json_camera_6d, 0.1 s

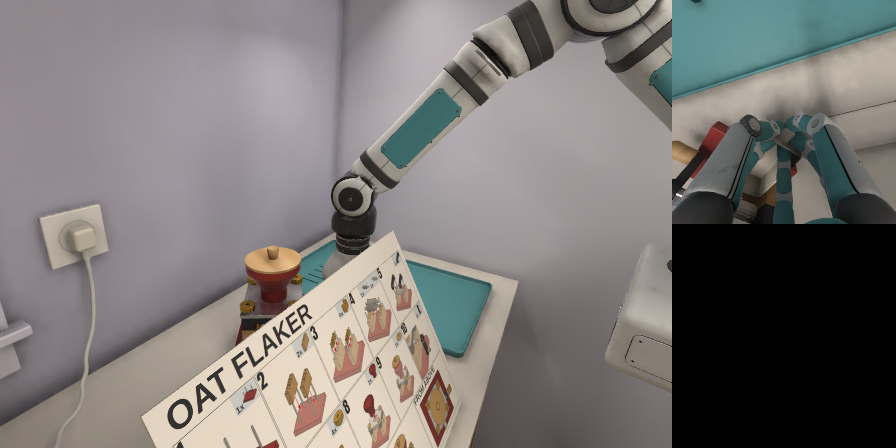R 23 181 715, -4 93 37, -20 35 -91, 14, tips 0 -13 146, 17 -6 147, 9 12 146, -10 14 146, -16 -5 146. Base. Camera 1259, 4 -93 -36
{"arm": {"position": [0.023, 0.181, 0.715], "rotation": [0.979, 0.107, -0.174, -0.201, 0.351, -0.915], "gripper": 0.014, "thumb": [0.000, -0.013, 0.146], "index": [0.017, -0.006, 0.147], "middle": [0.009, 0.012, 0.146], "ring": [-0.010, 0.014, 0.146], "little": [-0.016, -0.005, 0.146]}, "base": [0.000, 0.000, 0.000]}

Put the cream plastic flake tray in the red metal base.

{"arm": {"position": [0.018, 0.182, 0.712], "rotation": [0.976, 0.111, -0.190, -0.217, 0.350, -0.911], "gripper": 0.000, "thumb": [0.000, -0.001, 0.139], "index": [-0.003, 0.000, 0.136], "middle": [0.000, -0.004, 0.136], "ring": [0.002, 0.003, 0.137], "little": [0.001, -0.004, 0.137]}, "base": [0.000, 0.000, 0.000]}
